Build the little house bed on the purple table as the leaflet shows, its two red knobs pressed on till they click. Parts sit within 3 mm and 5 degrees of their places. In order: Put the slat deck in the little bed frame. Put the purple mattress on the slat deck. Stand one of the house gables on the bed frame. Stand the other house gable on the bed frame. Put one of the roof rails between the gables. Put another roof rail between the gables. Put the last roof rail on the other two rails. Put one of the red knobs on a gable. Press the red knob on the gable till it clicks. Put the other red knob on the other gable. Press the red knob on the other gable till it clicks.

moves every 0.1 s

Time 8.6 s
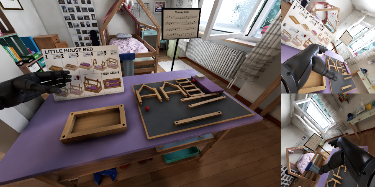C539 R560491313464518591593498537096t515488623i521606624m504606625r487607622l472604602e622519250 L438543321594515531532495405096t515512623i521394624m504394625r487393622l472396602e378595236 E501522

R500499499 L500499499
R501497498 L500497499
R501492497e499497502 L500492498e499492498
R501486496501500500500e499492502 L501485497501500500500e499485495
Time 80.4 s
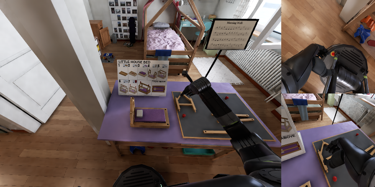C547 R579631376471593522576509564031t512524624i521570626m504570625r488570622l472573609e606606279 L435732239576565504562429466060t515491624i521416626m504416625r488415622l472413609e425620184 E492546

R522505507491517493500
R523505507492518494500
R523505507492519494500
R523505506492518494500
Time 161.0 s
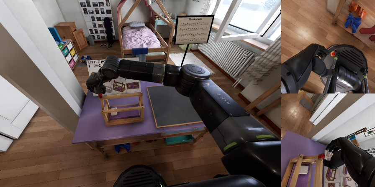C547 R444601350493598517403490521036t514521624i521572625m504572625r488574621l472575609e547559323 L436732239576564504562429466060t515491624i521416626m504416625r488415622l472413609e426620184 E492546

R500495501486500495500
R500496502489500496500
R500497501492500497500
hold
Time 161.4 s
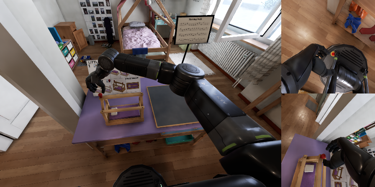C547 R444599349499600501402499522036t514521624i521572625m504572625r488574621l472575609e542558322 L436732239576564504562429466060t515491624i521416626m504416625r488415622l472413609e426620184 E492546

hold
hold
Rt501514501i500493501m499492502
Rt501515501i501493501
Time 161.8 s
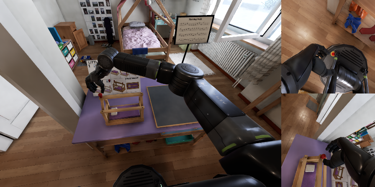C547 R444599349500600500402500522027t514527625i521569626m504569626r488574621l472575609e542558322 L436732239576564504562429466060t515491624i521416626m504416625r488415622l472413609e426620184 E492546

Rt501516500i501493500m499492501
Ri500493500m500490499
Ri499493500m501490499
Ri499493500m501492499
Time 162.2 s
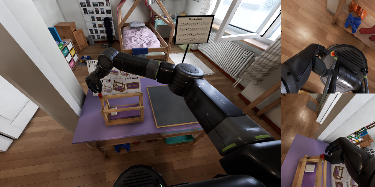C547 R444599349500600500402500522005t515539624i521561627m504557626r488574621l472575609e542558322 L436732239576564504562429466060t515491624i521416626m504416625r488415622l472413609e426620184 E492546

Ri499493499
hold
Ri500497499
hold
hold
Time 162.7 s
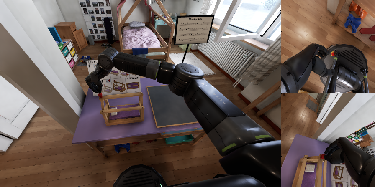C547 R444599349500600500402500522000t515539624i521554625m504554626r488574621l472575609e542558322 L436732239576564504562429466060t515491624i521416626m504416625r488415622l472413609e426620184 E492546

R501505501
R502509502499500499500
R502511502
R502508501
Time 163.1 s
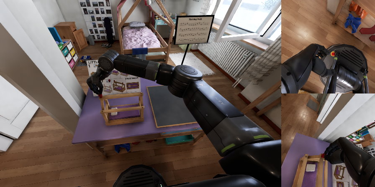C547 R444603349501600499402501522000t515540624i521554625m504554626r488574621l472575609e541560322 L436732239576564504562429466060t515491624i521416626m504416625r488415622l472413609e426620184 E492546

R501508500
R501507500
R501509500m499502501
R502511500m499504502
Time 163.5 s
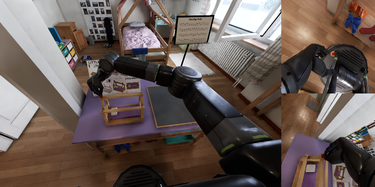C547 R443604350500600500402500522000t515539624i521554625m504552624r488574621l472575609e541561322 L435732239576565504562429466060t515491624i521416626m504416625r488415622l472413609e426620184 E492546

R502513500m498506504
R502514500m499507504
Rt499502499
Rt499503499m501506504
R503513500i499498500m503503504
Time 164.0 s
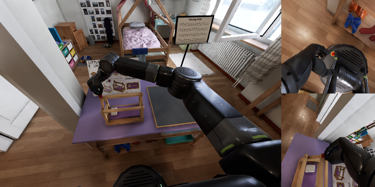C547 R443604350499600501402499522000t515540624i521555625m503555625r488574621l472575609e541561322 L435732239576564504562429466060t515491624i521416626m504416625r488415622l472413609e425620184 E492546

hold
hold
R503510498t497499500i500498499m499499500
R503506498t496499500i501498498m498500500
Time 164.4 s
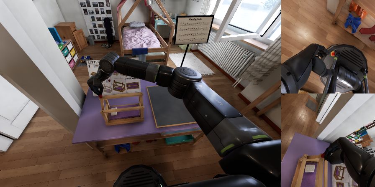C547 R443604350499600501403499522000t516539624i521555626m505554625r488574621l472575609e541561322 L435732239576564504562429466060t515491624i521416626m504416625r488415622l472413609e425620184 E492546

R502501498t495500500m498500500e500496500
R502495498t496502500i501498499m498500501
R501488499t497505499m499500501
R501481500t500503500i500500501m501500501
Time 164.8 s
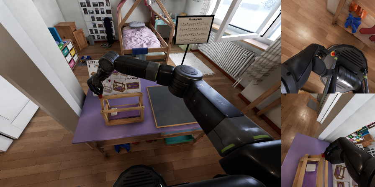C547 R444602349501600500402501522000t511540624i522553624m502554626r488574621l472575609e542559322 L436732239576564504562429466060t515491624i521416626m504416625r488415622l472413609e426620184 E492546

R501479501t502500500i499501501m502500500
R501482501
R501490501t502498500
hold
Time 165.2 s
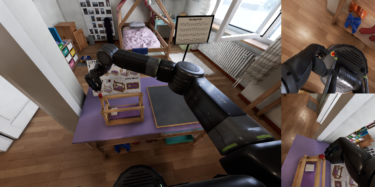C547 R444596350501600500402501522000t513541624i521554625m504554626r488574621l472575609e541556322 L436732239576564504562429466060t515491624i521416626m504416625r488415622l472413609e426620184 E492546

hold
hold
R501499500 B500497500
B502488500
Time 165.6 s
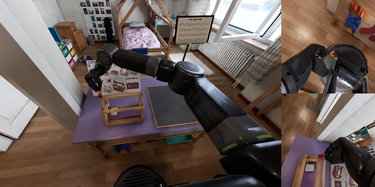C547 R444596349501600499402501522000t514540624i521554625m504554626r488574621l472575609e541556322 L436732239576564504562429466060t515491624i521416626m504416625r488415622l472413609e426620184 E492546

B504476499
B506463499
B507452499
B508444499
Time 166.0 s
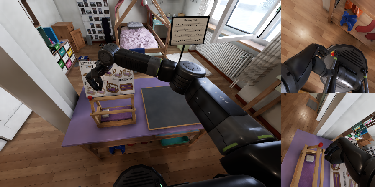C547 R445596350501600500403501522000t514540624i521554625m504554626r488574621l472575609e540556322 L437732239576564504562429466060t515491624i521416626m504416625r488415622l472413609e424620183 E492546

B509440498
B509437498
B509437499
B508442499
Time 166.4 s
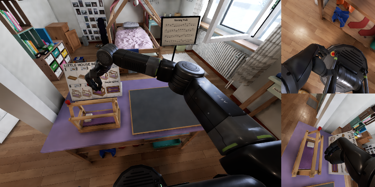C547 R444596349501600499402501522000t514540624i521554625m504554626r488574621l472575609e538556321 L435732239576565504562429466060t515491624i521416626m504416625r488415622l472413609e422620183 E492546

B508448499
B507457499
B505467499
B503479499
